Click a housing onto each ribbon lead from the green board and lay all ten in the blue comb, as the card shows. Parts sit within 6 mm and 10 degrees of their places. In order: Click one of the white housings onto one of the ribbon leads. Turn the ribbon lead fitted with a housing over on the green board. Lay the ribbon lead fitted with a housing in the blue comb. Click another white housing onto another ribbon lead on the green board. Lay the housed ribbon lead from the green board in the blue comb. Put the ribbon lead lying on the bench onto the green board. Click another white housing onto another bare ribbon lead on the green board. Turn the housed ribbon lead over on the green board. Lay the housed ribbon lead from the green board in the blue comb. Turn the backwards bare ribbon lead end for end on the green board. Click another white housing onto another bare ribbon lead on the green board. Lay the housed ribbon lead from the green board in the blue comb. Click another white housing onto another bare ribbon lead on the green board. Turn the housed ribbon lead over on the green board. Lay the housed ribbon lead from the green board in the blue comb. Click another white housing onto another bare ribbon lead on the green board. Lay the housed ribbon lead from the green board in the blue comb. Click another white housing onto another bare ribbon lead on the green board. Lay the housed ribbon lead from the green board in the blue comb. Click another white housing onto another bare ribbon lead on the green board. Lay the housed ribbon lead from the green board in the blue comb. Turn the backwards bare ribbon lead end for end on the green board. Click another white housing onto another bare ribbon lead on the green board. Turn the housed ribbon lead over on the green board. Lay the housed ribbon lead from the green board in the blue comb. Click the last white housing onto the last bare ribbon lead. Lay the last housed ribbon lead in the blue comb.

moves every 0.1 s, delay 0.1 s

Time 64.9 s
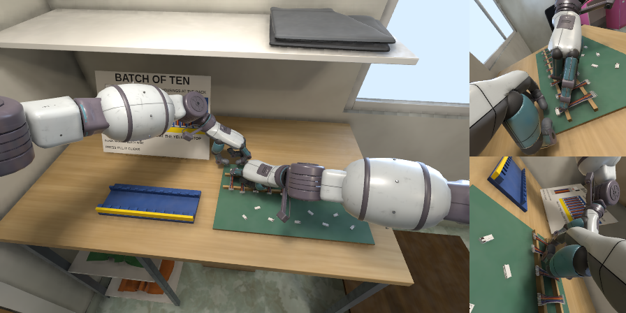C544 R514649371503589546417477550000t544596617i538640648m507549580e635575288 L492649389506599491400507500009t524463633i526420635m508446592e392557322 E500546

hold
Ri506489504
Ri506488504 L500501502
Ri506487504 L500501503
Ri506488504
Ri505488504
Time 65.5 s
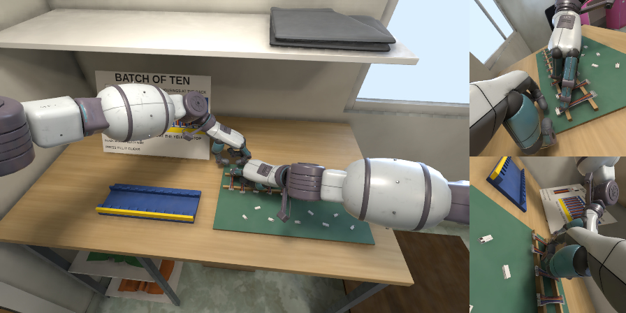C544 R514648371503589546417477551000t544596617i539639649m507549580e635575288 L493649389506599491400507500009t524463633i526420635m508446592e392557322 E500546

Ri505487504
Ri505486504
hold
R500511500i505486504
R499508501i505485504
R499506502 L499500502
R497502503i505486505 L498499502
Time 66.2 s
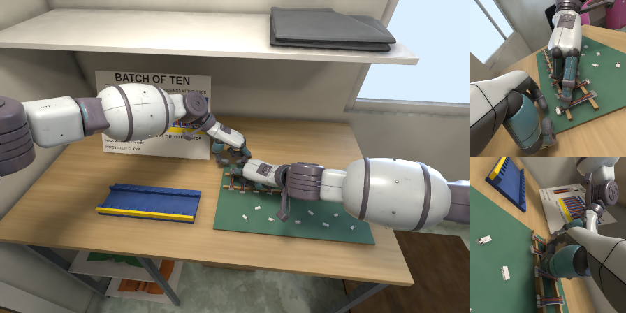C544 R513648371503589546417477551000t544596617i541636649m507549580e634575289 L493649389506599491400507500009t524463633i526420635m508446592e392557322 E500546

R497499503i504486504 L498499501500499500500
R496496503i502488504
R498488503i502492502e496483513
R505471501498499497500e504471508 L500500501
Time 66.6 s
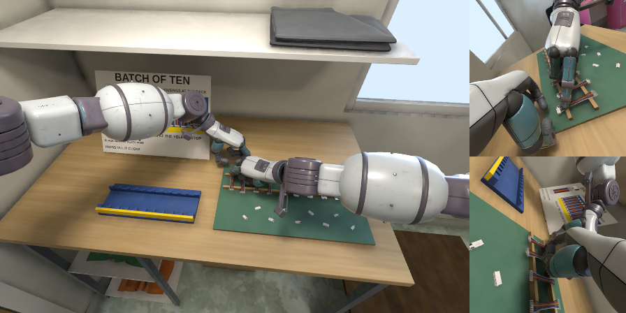C544 R512645372505590544417480551000t544596617i544628652m507549580e633572291 L492649389507599491400507500009t524463633i526420635m508446592e391557321 E500546

R510460500i499501500
R508471499i496510498
Ri496511497
Ri497508497
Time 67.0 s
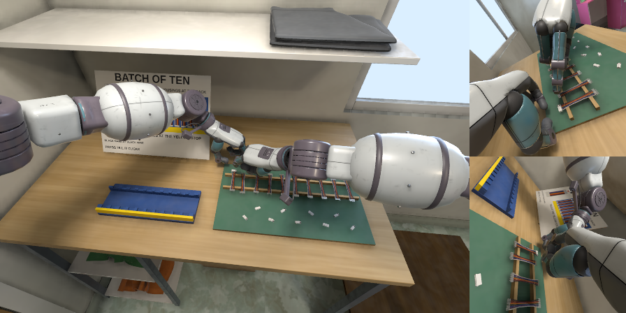C544 R515634372507590543416482551000t544596617i542631652m507549580e636564292 L492649389507599491400506500009t524463633i526420635m508446592e391557322 E500546

L500501501
R500500501
hold
L501500498
